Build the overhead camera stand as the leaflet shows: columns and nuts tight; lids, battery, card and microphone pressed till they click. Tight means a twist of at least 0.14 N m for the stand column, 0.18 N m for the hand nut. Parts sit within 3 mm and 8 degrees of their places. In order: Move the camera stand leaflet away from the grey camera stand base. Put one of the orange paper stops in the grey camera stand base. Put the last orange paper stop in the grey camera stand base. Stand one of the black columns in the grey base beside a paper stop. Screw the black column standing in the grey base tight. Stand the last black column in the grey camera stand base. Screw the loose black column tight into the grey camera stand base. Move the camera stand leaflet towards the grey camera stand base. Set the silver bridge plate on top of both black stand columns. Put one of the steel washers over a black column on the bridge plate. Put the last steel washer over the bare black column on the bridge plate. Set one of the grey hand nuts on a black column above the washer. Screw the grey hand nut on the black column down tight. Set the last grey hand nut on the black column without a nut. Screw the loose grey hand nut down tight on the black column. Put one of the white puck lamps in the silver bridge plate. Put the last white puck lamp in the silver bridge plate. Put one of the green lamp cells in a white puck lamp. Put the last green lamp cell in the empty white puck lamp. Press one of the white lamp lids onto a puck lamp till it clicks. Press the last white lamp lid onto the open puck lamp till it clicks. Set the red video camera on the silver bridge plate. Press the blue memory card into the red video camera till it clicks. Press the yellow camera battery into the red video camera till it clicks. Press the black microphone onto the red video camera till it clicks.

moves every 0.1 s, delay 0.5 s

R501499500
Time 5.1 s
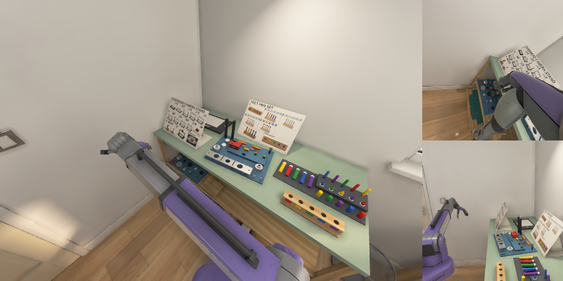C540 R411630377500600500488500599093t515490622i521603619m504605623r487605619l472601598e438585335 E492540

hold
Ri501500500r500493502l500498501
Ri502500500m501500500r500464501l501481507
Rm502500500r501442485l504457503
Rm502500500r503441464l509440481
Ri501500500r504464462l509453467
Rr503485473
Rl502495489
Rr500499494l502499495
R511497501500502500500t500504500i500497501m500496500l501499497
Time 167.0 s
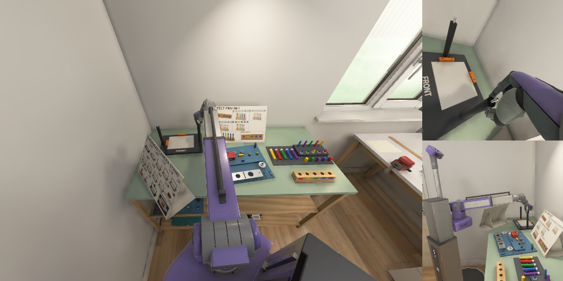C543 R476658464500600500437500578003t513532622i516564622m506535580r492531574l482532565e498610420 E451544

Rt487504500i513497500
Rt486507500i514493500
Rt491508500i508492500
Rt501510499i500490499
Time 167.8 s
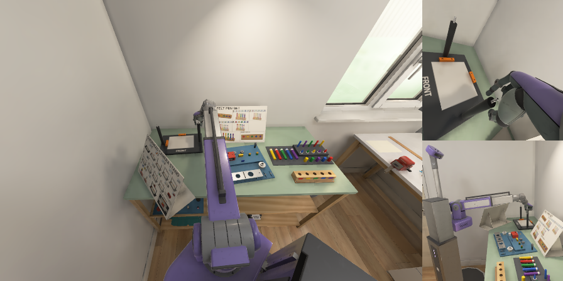C543 R476658464500600500437500578003t502533621i530565622m506535580r492531574l482532565e498610420 E451544

Rt512510497i494492497
Rt513511495i494491496
Rt513511495i494490496
Rt513513494i495489496
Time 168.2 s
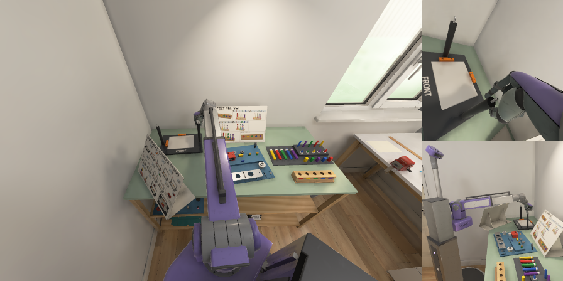C544 R481662464500600500437500578000t503537622i528558622m506536580r492531574l482532565e503614419 E451544

Rt512514494i496488496
Rt511515494
Ri499486497
Rt504499499i498503500
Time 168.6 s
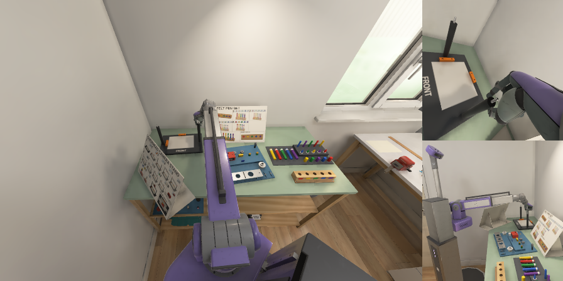C544 R481662464500600500437500578000t506535622i523562622m506535580r492531574l482532565e503614419 E451544

Rt502496499i498506500
Rt500496500
Rt494498500i504503500
Rt488502500i511499500
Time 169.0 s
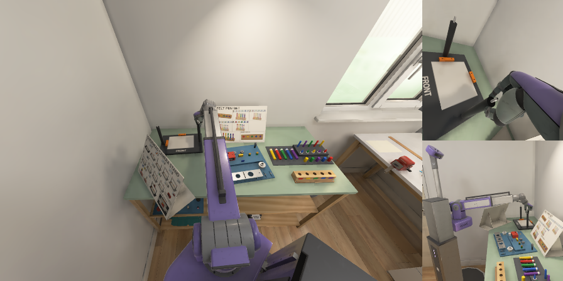C544 R481662464500600500437500578003t514532622i517565622m506535580r492531574l482532565e503614419 E451544

Rt485506500i514495500
Rt489508500i511493500
Rt497509499i503491499
Rt506512498i496488498
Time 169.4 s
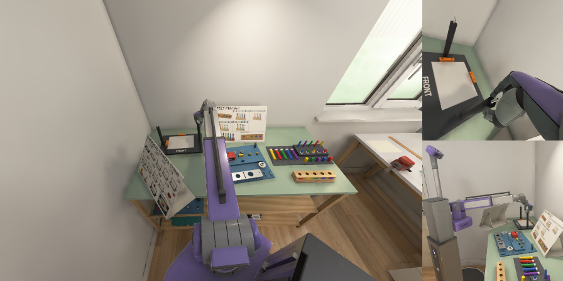C544 R481662464500600500437500578009t516529621i515570622m506535580r492531574l482532565e503614419 E451544

Rt511514497i493486496
Rt512510498i495491497
Ri495492497
Rt512510497
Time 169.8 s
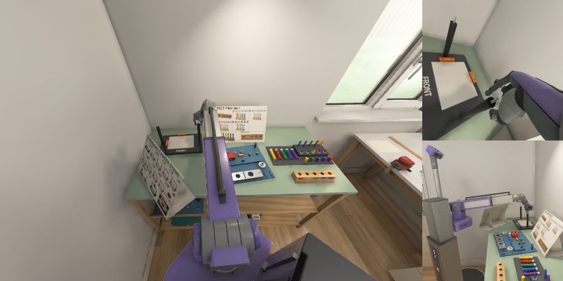C543 R476658464500600500437500578000t500534622i530564622m506535580r492531574l482532565e498610420 E451544

Rt512510496i494491497
Rt513511495i494490496
Rt513512495i494489496
Rt513514494
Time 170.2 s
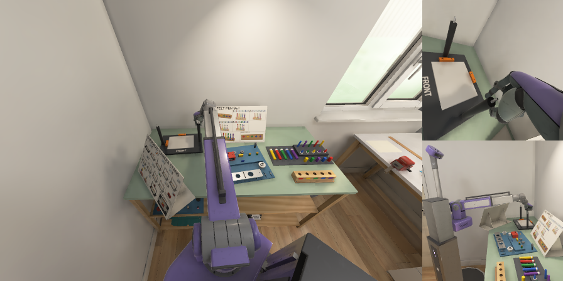C543 R476658464500600500437500578000t503537622i527559621m506536580r492531574l482532565e498610420 E451544

Ri497487496
Rt510516494
Rt504500499i497502500
Rt503497499i499505500
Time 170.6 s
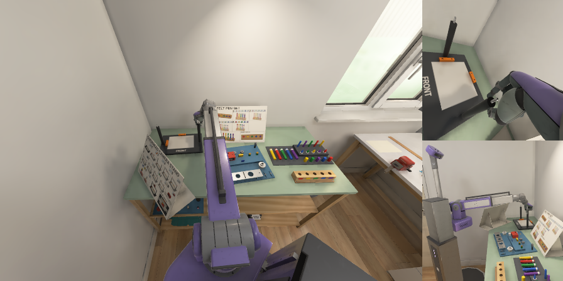C544 R481662464500600500437500578000t507534622i522563622m506535580r492531574l482532565e503614419 E451544

Rt502496499i499506500
Rt498497500i502504500
Rt491500500i509501500
R500500500t485504500i513496500
